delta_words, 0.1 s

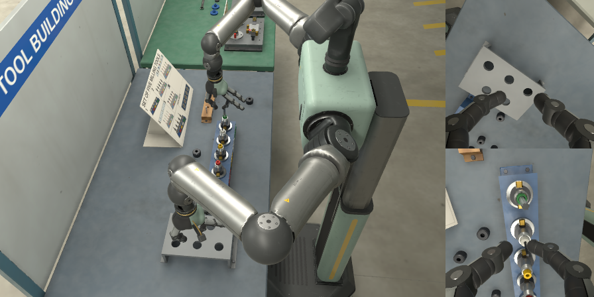R -66 1104 1201, 6 100 0, 99 -6 -11, 16, tips 0 -17 145, 23 103 129, 0 16 147, -23 100 131. L -143 1031 556, -1 100 0, -90 -1 -44, 32, tips 0 26 145, 23 -103 129, 0 -24 146, -23 -102 129. Base. Camera 1346, -4 75 66, 100 5 0

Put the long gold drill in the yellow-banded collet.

R left 8 down 7 away 53 tipaway 0t500500500i500500500m500501500r500503497 L away 2 open 1t500500500i500500500m500500500 B500500500
